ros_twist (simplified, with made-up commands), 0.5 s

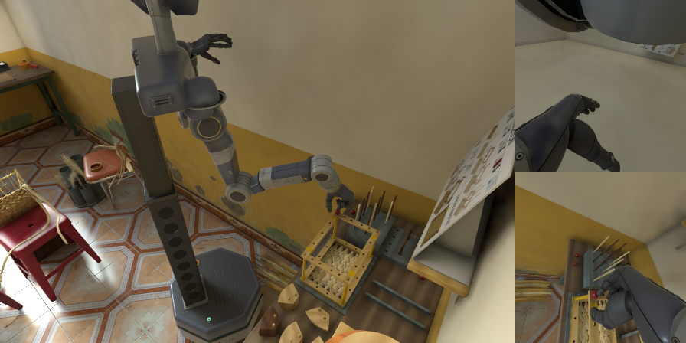R 470 -349 199, -13 0 -99, 99 0 -13, 13, tips 15 26 124, 15 64 125, 6 44 74, -10 40 66, -22 39 59. L 279 318 601, 89 -2 -45, -35 58 -73, 96, tips 15 12 123, 21 -106 124, 4 -106 125, -13 -107 122, -28 -104 102. Base. Camera -33 -979 980, 25 75 -62, 94 -35 -5

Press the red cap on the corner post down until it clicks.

right_twist: {linear: {x: -0.003, y: 0.000, z: -0.022}, angular: {x: 0.00, y: 0.00, z: 0.00}}
right_gripper: {position: 0.017}
right_thumb: {thumb_x: 0.000, thumb_y: 0.000, thumb_z: 0.000}
right_index: {index_x: 0.000, index_y: 0.012, index_z: 0.002}
right_middle: {middle_x: 0.000, middle_y: 0.000, middle_z: 0.000}
right_ring: {ring_x: 0.000, ring_y: 0.000, ring_z: 0.000}
right_little: {little_x: 0.000, little_y: 0.000, little_z: 0.000}
left_twist: {linear: {x: -0.001, y: 0.002, z: 0.000}, angular: {x: 0.00, y: 0.00, z: 0.00}}
left_gripper: {position: 0.096}
left_thumb: {thumb_x: 0.000, thumb_y: 0.000, thumb_z: 0.000}
left_index: {index_x: 0.000, index_y: 0.000, index_z: 0.000}
left_middle: {middle_x: 0.000, middle_y: 0.000, middle_z: 0.000}
left_ring: {ring_x: 0.000, ring_y: 0.000, ring_z: 0.000}
left_little: {little_x: 0.000, little_y: 0.000, little_z: 0.000}
cmd_vel: {linear: {x: 0.000, y: 0.000}, angular: {z: 0.000}}
